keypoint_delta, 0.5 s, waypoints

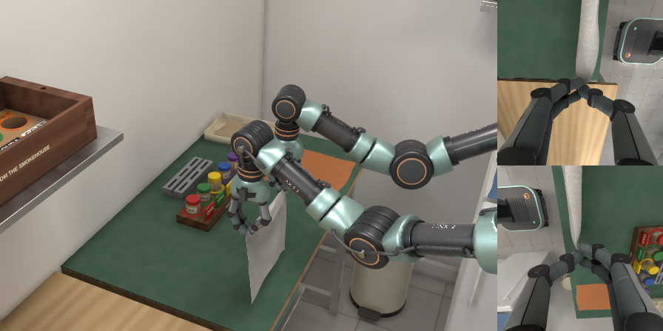R 104 856 1248, -1 100 0, -90 -1 44, 0, tips 0 -4 142, 12 6 145, -12 5 145. L 16 856 1072, -2 100 1, 90 2 -44, 0, tips 0 7 142, 12 -3 145, -12 -5 145. Base. Camera 1106, 1 54 84, 100 -2 0

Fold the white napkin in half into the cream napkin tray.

R500450500t500515492i500486493m500488494 L499450500501500499501500499t500487494i500512494m500512495
